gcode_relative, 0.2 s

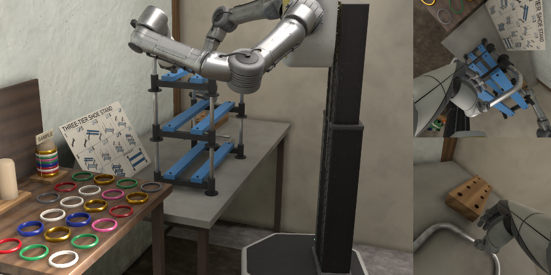R 425 -498 69, 0 0 -100, -29 -96 0, 32, tips 15 27 134, 26 74 135, 7 75 135, -11 44 72. L 513 236 523, -30 -95 -12, 0 -12 99, 29, tips 15 -28 134, 26 -73 135, 7 -73 135, -11 -43 72. Base. Camera 294 2029 809, 6 -95 -31, -100 -6 0

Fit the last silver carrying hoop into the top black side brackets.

T1 G91 G1 X-1.2 Y0.0 Z-15.7 A0.0 B0.0 C0.0 S31.7
T2 G91 G1 X0.0 Y0.0 Z0.0 A0.0 B0.0 C0.0 S29.2
